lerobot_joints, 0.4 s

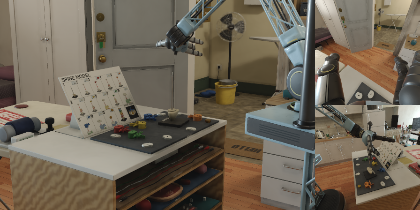R joints 5 29 19 106 70 -57 47, 886 -67 372, 73 -62 -28, -67 -74 -9, 152, tips 0 -93 176, 30 125 157, 0 90 178, -30 125 157. Torso joints 499. Base. Camera -864 1511 638, 75 -62 -24, -64 -77 0
{"j1.pos": 4.9, "j2.pos": 28.9, "j3.pos": 18.6, "j4.pos": 106.3, "j5.pos": 69.6, "j6.pos": -57.3, "j7.pos": 46.9, "grip.pos": 100, "thumb_x.pos": 0.0, "thumb_y.pos": -92.7, "thumb_z.pos": 175.9, "index_x.pos": 30.3, "index_y.pos": 124.5, "index_z.pos": 157.1, "middle_x.pos": 0.0, "middle_y.pos": 90.3, "middle_z.pos": 178.2, "ring_x.pos": -30.3, "ring_y.pos": 124.5, "ring_z.pos": 157.1, "t1.pos": 498.5, "forward.pos": 0.0, "left.pos": 0.0, "turn_left.pos": 0.0}

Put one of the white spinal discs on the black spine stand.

{"j1.pos": 5.7, "j2.pos": 30.1, "j3.pos": 16.9, "j4.pos": 103.2, "j5.pos": 52.6, "j6.pos": -39.7, "j7.pos": 44.0, "grip.pos": 100, "thumb_x.pos": 0.0, "thumb_y.pos": -92.3, "thumb_z.pos": 176.1, "index_x.pos": 30.3, "index_y.pos": 123.9, "index_z.pos": 157.4, "middle_x.pos": 0.0, "middle_y.pos": 90.1, "middle_z.pos": 178.2, "ring_x.pos": -30.3, "ring_y.pos": 123.9, "ring_z.pos": 157.4, "t1.pos": 499.9, "forward.pos": -0.2, "left.pos": 0.0, "turn_left.pos": 0.0}
